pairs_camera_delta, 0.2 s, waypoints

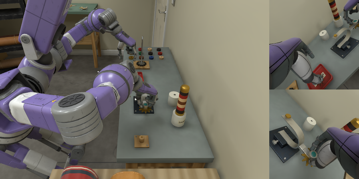R 48 66 822, -3 81 59, 93 -19 31, 18, tips 14 30 124, 23 64 125, 6 64 124, -10 40 63. L -37 -167 985, -2 81 59, -97 -15 18, 38, tips 15 -11 124, 15 -83 125, 6 -43 74, -10 -40 66. Base. Camera 629, 2 -81 -59

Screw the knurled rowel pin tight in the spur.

R: position x=+1 y=-2 z=+0 rotation rx=-0.4 ry=+22.2 rz=+15.4 grip=-15 thumb thumb_x=+2 thumb_y=+11 thumb_z=-3 index index_x=-1 index_y=-5 index_z=-1 middle middle_x=+0 middle_y=-5 middle_z=-1 ring ring_x=+0 ring_y=+0 ring_z=-3 | L: position x=+0 y=+0 z=+1 rotation rx=-0.1 ry=+0.0 rz=+0.0 grip=+1 thumb thumb_x=+0 thumb_y=+0 thumb_z=+0 index index_x=+0 index_y=+0 index_z=+0 middle middle_x=+0 middle_y=+0 middle_z=+0 ring ring_x=+0 ring_y=+0 ring_z=-1 | base forward=+0 left=+0 turn_left=+0.0
